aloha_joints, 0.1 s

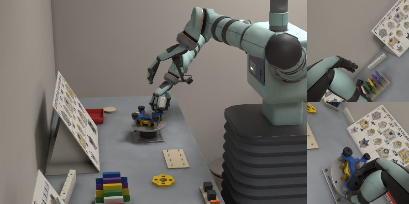R joints 36 86 -60 129 53 -48 64, 386 -278 115, -2 0 -100, 93 37 -2, 33, tips 13 17 104, 18 62 105, 3 62 105. L joints 100 88 -70 126 110 -92 91, 437 239 405, 0 0 -100, -100 0 0, 81, tips 13 10 103, 18 -89 104, 3 -90 105. Torso joints 305. Base. Camera 643 1691 859, -11 -93 -34, -99 11 0
[1.741, 1.542, -1.223, 2.199, 1.928, -1.598, 1.589, 1.00, 0.013, 0.010, 0.103, 0.018, -0.089, 0.104, 0.003, -0.090, 0.105, 0.636, 1.497, -1.042, 2.257, 0.929, -0.845, 1.122, 0.40, 0.013, 0.017, 0.104, 0.018, 0.062, 0.105, 0.003, 0.062, 0.105, 0.305, 0.000, 0.000, 0.000]

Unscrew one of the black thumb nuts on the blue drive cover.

[1.739, 1.541, -1.224, 2.197, 1.925, -1.596, 1.587, 1.00, 0.013, 0.010, 0.103, 0.018, -0.089, 0.104, 0.003, -0.090, 0.105, 0.584, 1.359, -0.963, 2.333, 0.873, -1.385, 1.793, 0.41, 0.013, 0.016, 0.104, 0.018, 0.062, 0.105, 0.003, 0.061, 0.105, 0.305, 0.000, 0.000, 0.000]
